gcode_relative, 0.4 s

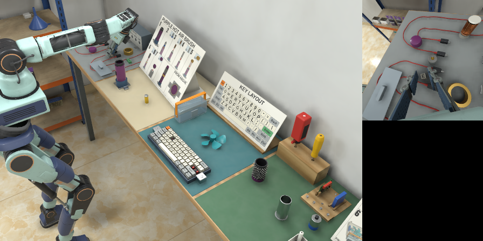R 577 360 812, -27 45 -85, 86 52 0, 32. Base. Camera -103 -1329 1838, 43 63 -65, 83 -56 0

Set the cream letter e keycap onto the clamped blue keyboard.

G91 G1 X0.0 Y0.0 Z0.0 A0.0 B0.0 C0.0 S7.0
